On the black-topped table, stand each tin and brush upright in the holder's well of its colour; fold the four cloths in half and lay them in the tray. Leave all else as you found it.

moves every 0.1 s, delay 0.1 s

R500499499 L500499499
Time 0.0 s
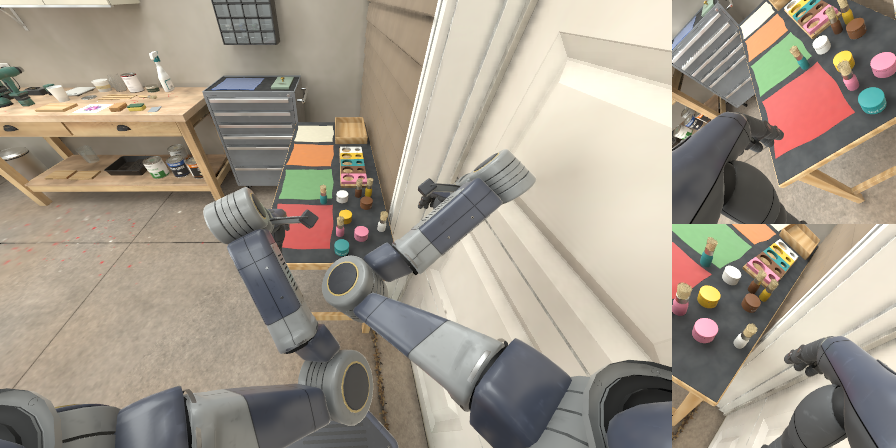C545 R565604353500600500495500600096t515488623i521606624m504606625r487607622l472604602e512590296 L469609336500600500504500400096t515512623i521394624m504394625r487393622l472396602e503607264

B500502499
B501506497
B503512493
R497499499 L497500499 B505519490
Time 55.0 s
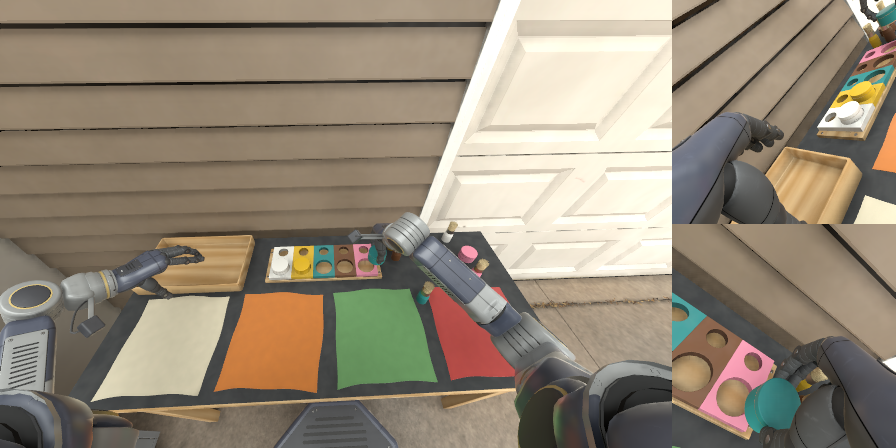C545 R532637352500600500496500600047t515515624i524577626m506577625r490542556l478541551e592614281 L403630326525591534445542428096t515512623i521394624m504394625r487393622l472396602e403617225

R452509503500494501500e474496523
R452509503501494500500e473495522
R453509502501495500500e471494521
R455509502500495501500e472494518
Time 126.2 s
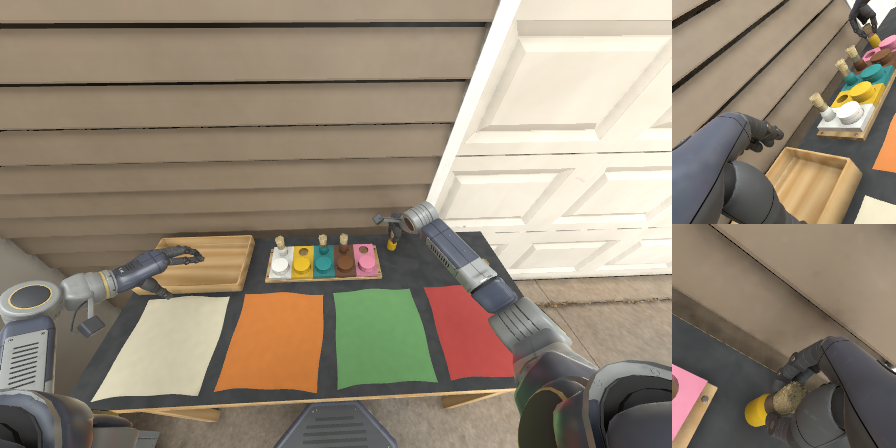C545 R554651380500600500504500600019t515529624i524562625m506563625r490542556l478542551e593609286 L403630326525591534445542428096t515512623i521394624m504394625r487393622l472396602e403617225

R500465499e506486509
R500457499
R499453499
R489457497500498500500
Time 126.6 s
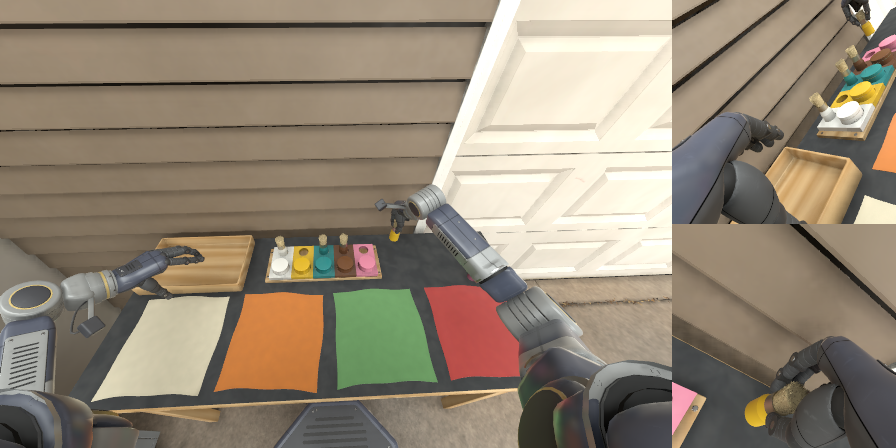C545 R554637380500600500504500600019t515529624i524562625m506563625r490542556l478542551e596603289 L403630326525591534445542428096t515512623i521394624m504394625r487393622l472396602e403617225

R477466494500496500500
R464480492500495500500e490489515
R455493491500494500500e485493515
R452499491500492500500e482496515
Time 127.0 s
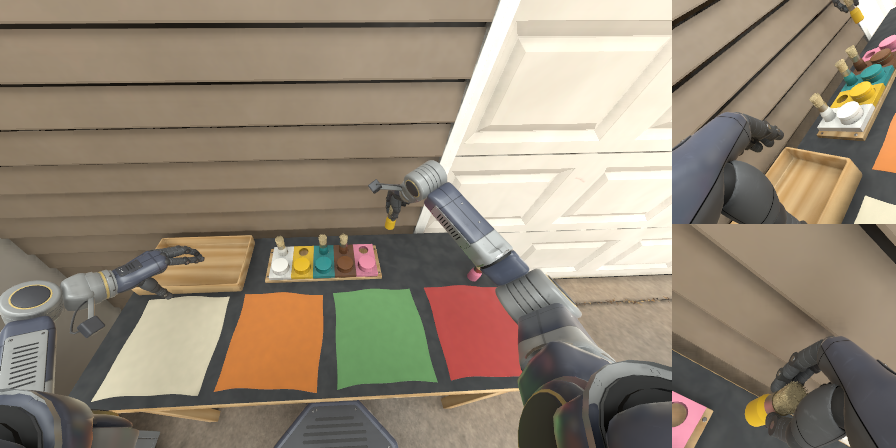C545 R545622379500600500499500600019t515529624i524562625m506563625r490542556l478542551e594598295 L403630326525591534445542428096t515512623i521394624m504394625r487393622l472396602e403617225

R452500492500489500500e480498514
R451499493500488500500e478496515
R451499494500489500500e477494515
R452499494500489501500e475494514
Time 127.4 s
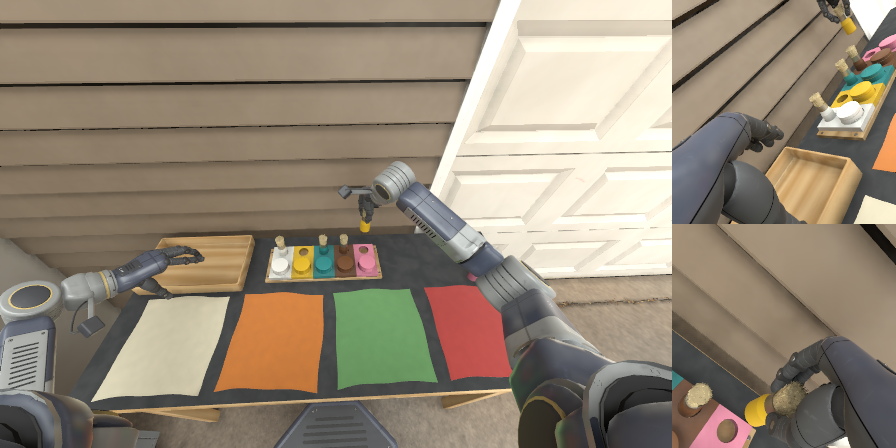C545 R524622375500600500484500599019t515529624i524562625m506563625r490542556l478542551e586596302 L403630326525591534445542428096t515512623i521394624m504394625r487393622l472396602e403617225

R452499494500489501500e474494513
R452499494500490500500e472493513
R451499494500489500500e471493512
R451498494500489501500e470492511
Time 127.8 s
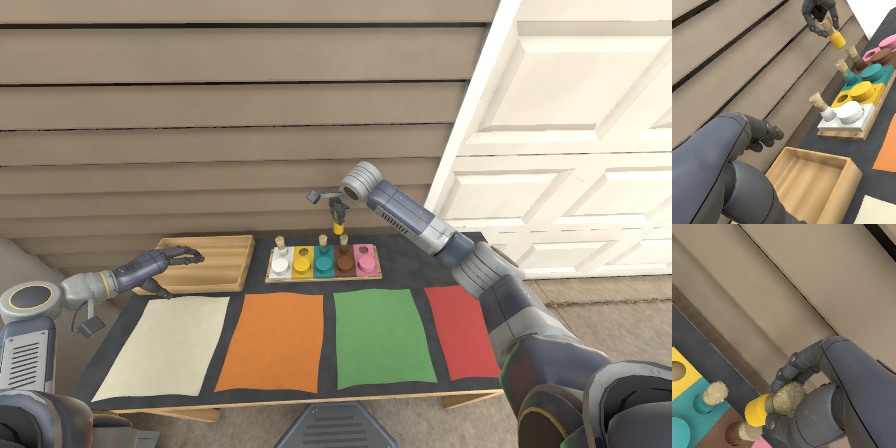C545 R502622373501600499469501595019t515529624i524562625m506563625r490542556l478542551e574593307 L403630326525591534445542428096t515512623i521394624m504394625r487393622l472396602e403617225

R452499494501490501500e469492509
R454503494501490501500
R459510494500490500500
R476524496500494500500
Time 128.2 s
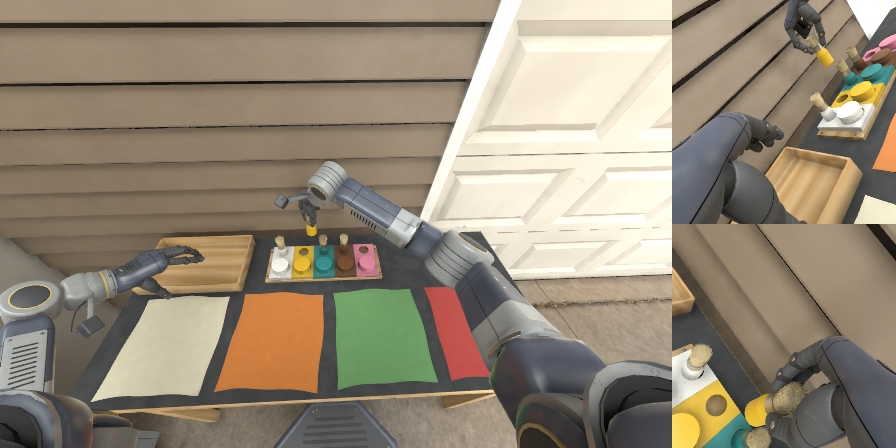C545 R480623371500600500454500589019t515529624i524562625m506563625r490542556l478542551e561590311 L403630326525591534445542428096t515512623i521394624m504394625r487393622l472396602e403617225

R492537498
R501540499
R502533499e501511494
R502523499
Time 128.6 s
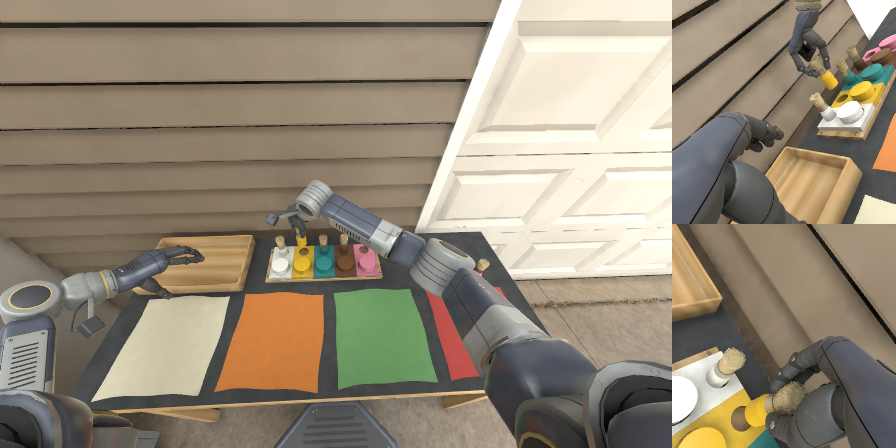C545 R474637370501600499449501586019t515529624i524562625m506563625r490542556l478542551e556595309 L403630326525591534445542428096t515512623i521394624m504394625r487393622l472396602e404617225

R502515499
R501508499
hold
R501499499
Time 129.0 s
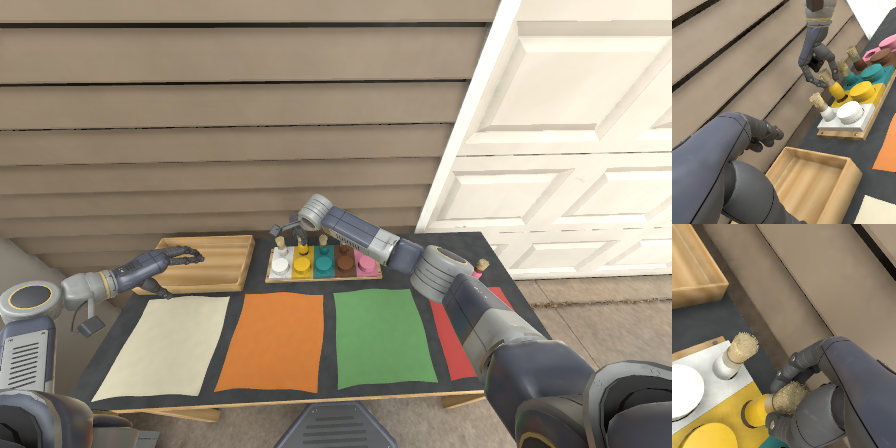C545 R474645370500600500449501586019t515529624i524562625m506563625r490542556l478542551e556597308 L403630326526591534445542428096t515512623i521394624m504394625r487393622l472396602e404617225

hold
hold
R501501499
R501503499
R501504499
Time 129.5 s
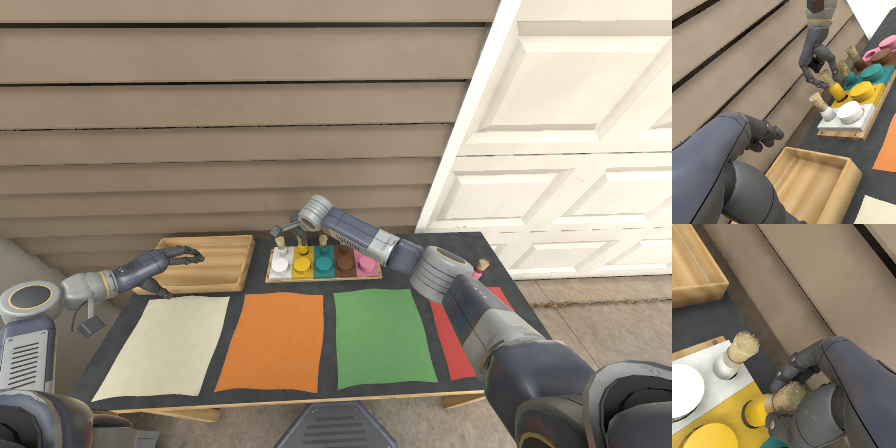C545 R474645370500600500449501586019t515529624i524562625m506563625r490542556l478542551e556597308 L403630326526591534445542428096t515512623i521394624m504394625r487393622l472396602e404617225

R501503499
R501503499
R501503498
R501504498
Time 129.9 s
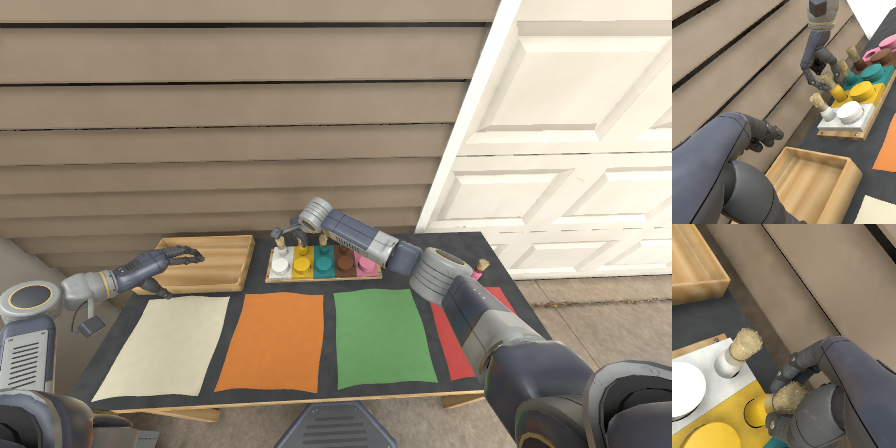C545 R474647370500600500449500586019t515529624i524562625m506563625r490542556l478542551e555598307 L403630326526591534445542428096t515512623i521394624m504394625r487393622l472396602e404617225

R501504499
R501503499
R501503499
R501503499
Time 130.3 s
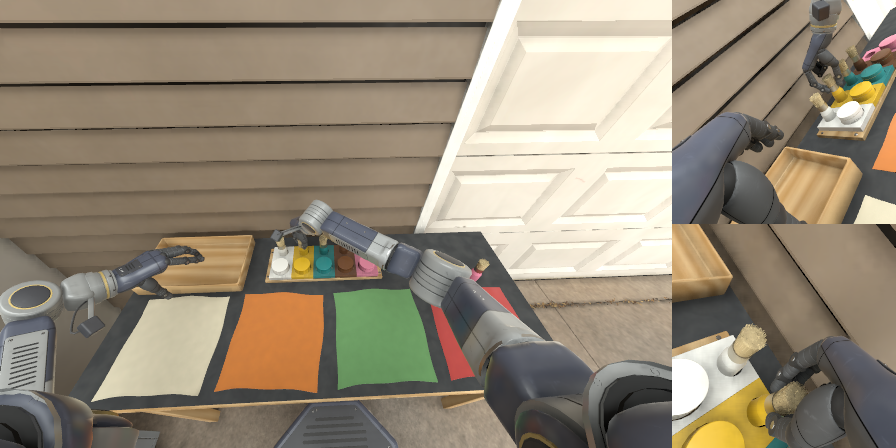C545 R474649370500600500449500586019t515529624i524562625m506563625r490542556l478542551e555599307 L403630326526591534445542428096t515512623i521394624m504394625r487393622l472396602e404617225

R501503499
hold
hold
Rt501511498i500495499m499495499r500501499
Rt500504500i500498500m500498500r500501500
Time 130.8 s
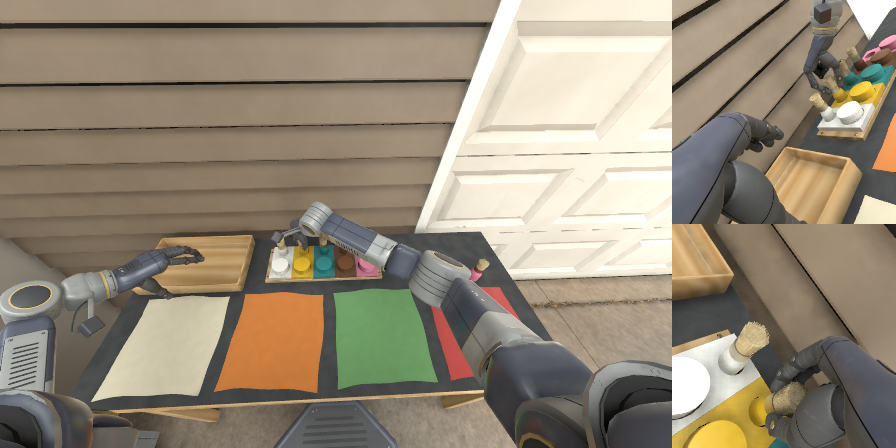C545 R474650370500600500449500586019t515529624i524562625m506563625r490542556l478542551e555599307 L403630326526591534445542428096t515512623i521394624m504394625r487393622l472396602e404617225

Rt500499500i500501500m500501500r500499500
Rt500498500i499502500m501502500r500499500
Rt500497499i499504499m500504499
Rt500496500i500505500m500504500
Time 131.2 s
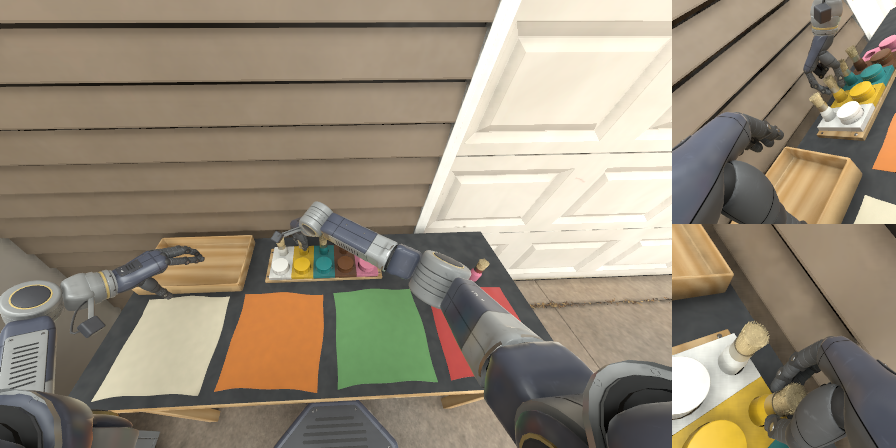C545 R474650370500600500449500586023t514526625i524564625m506565625r490542556l478542551e555599307 L403630326526591534445542428096t515512623i521394624m504394625r487393622l472396602e404617225

Rt500490500i500512500m500510500r500498503l501498502
R501499499t501492500m500509501r500499506l501498505
Rr500499505
hold
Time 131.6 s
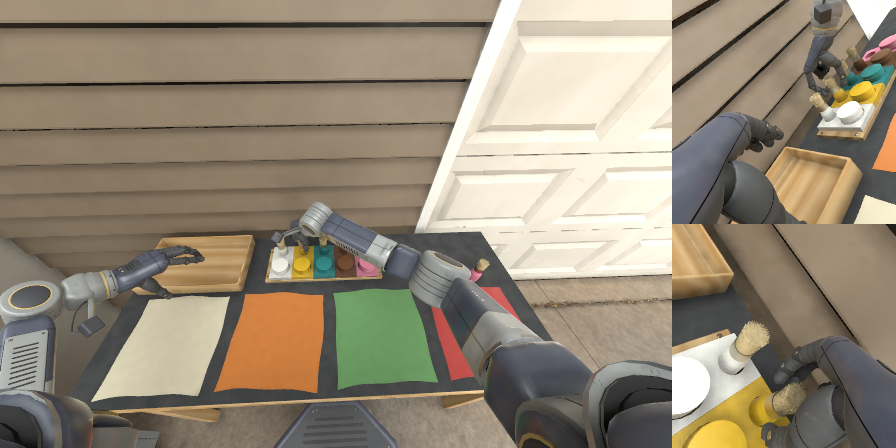C545 R474650370500600500449500586042t515518624i523575625m506575625r490540560l479540554e555599306 L403630326526591534445542428096t515512623i521394624m504394625r487393622l472396602e404617225

Rm500501500r500500502l500500503
Rr500500502l500500503
hold
Rr500500502l500500502
Rr500500502
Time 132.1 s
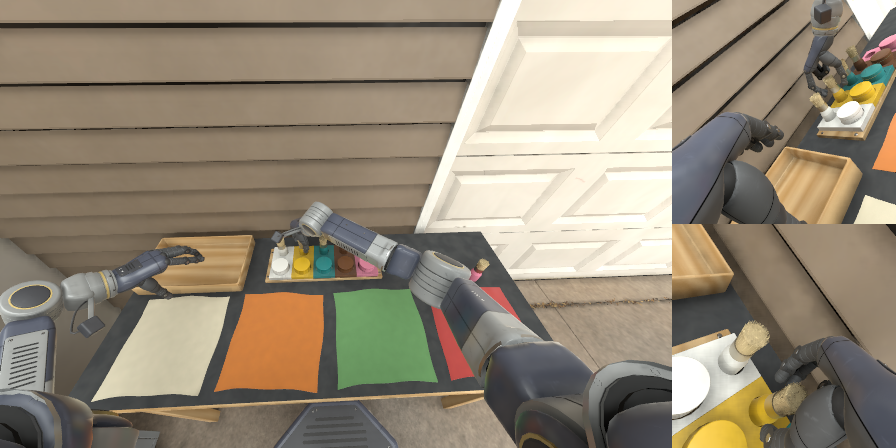C545 R474650370500600500449500586045t515517624i523576625m506576625r490540564l479539559e555599306 L403630326526591534445542428096t515512623i521394624m504394625r487393622l472396602e404617225

Rr500500502
hold
R501498499
R501491499
R501481499
R501471499
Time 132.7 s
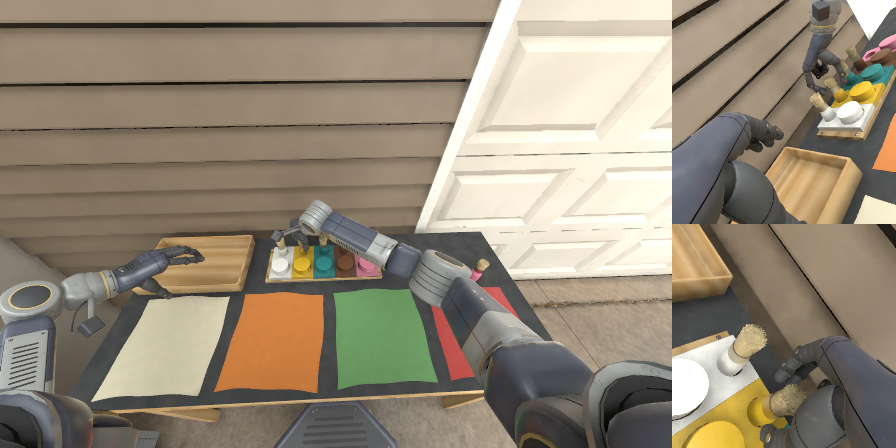C545 R474648370500600500449500586045t515517624i523576625m506576625r490540566l478539559e555599307 L403630326526591534445542428096t515512623i521394624m504394625r487393622l472396602e404617225

R503465498
R514466497500502500500e513488506
R528471494500505500500
R541483492500508500500
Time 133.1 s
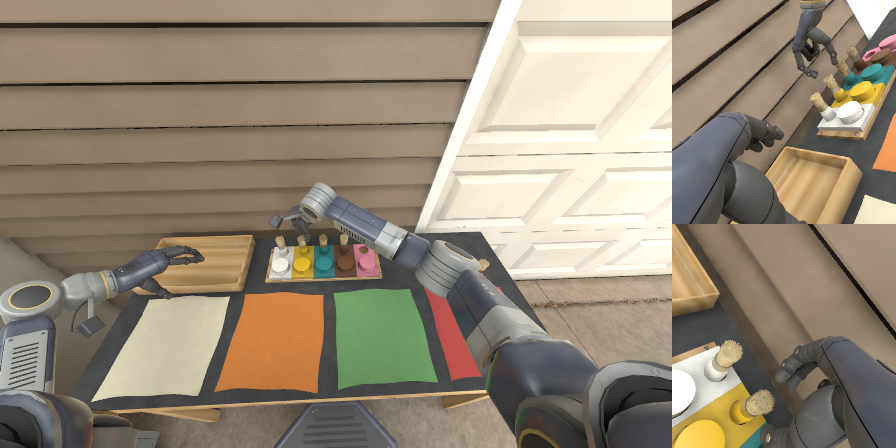C545 R478634369500600500451500587045t515517624i523576625m506576625r490540566l478539559e559595309 L403630326526591534445542428096t515512623i521394624m504394625r487393622l472396602e404617225

R549494491500509500500
R552500490500509500500
R552501490499510500500e535512483
R552501490499510500500e533509482
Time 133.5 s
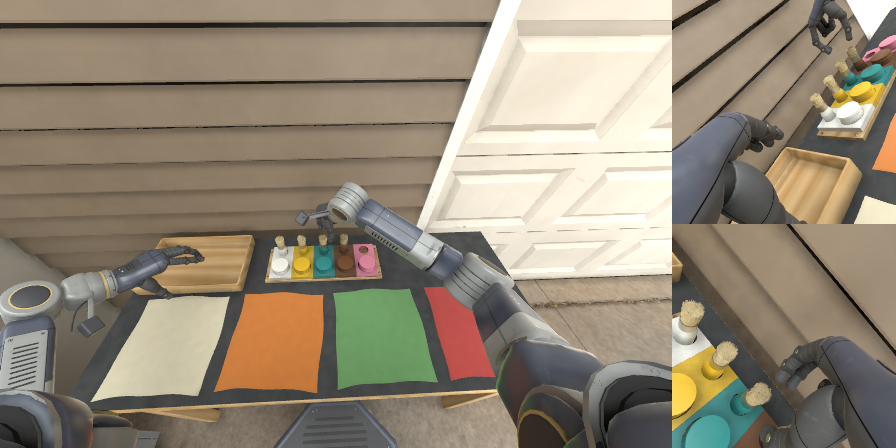C545 R498631366500600501463499593045t515517624i523576625m506576625r490540566l478539559e573599304 L403630326526591534445542428096t515512623i521394624m504394625r487393622l472396602e403617225

R552500490500509499500e531510479
R552501490500508499500e529511476
R552501490499508500500e527510475
R552500491499509500500e525509474
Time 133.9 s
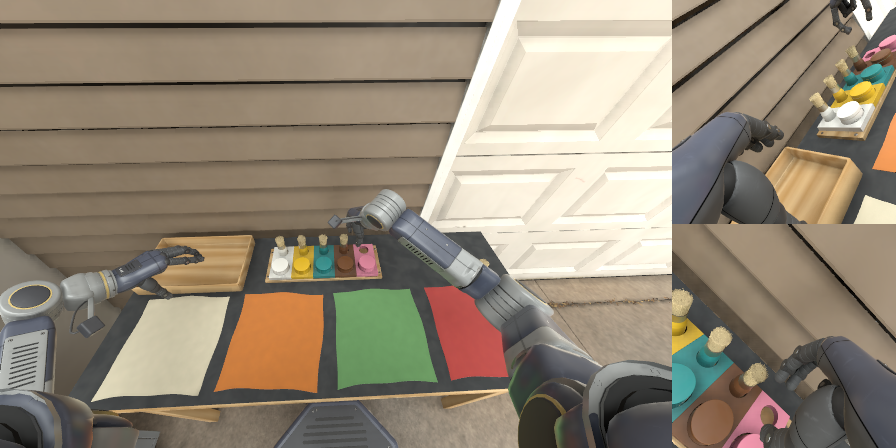C545 R521631362500600501476499597045t515517624i523576625m506576625r490540566l478539559e587604295 L403630326526591534445542428096t515512623i521394624m504394625r487393622l472396602e403617225

R552501492500510500500e522508474
R552501492500510500500e521507473
R552501492499509499500
R551501492499508499500
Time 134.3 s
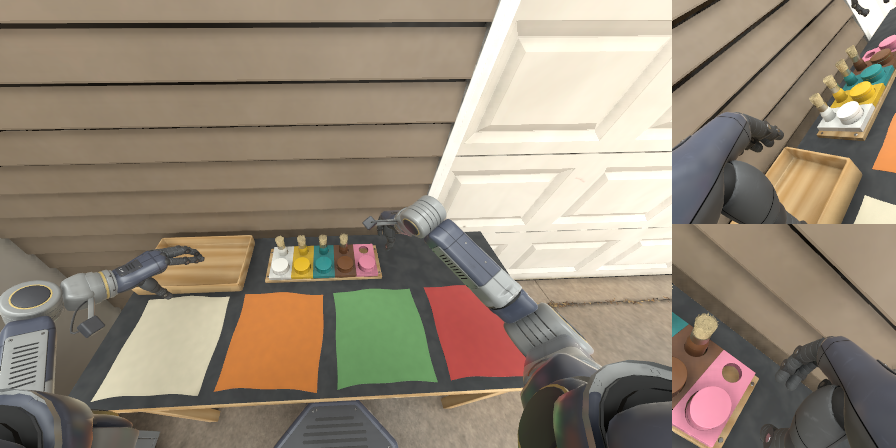C545 R543631359500600500491500600045t515517624i523576625m506576625r490540566l478539559e598608283 L403630326526591534445542428096t515512623i521394624m504394625r487393622l472396602e403617225

R551500492500508500500
R551500492500508500500e514503473
R552501492500508500500e513500475
R552500493500509500500e511501477
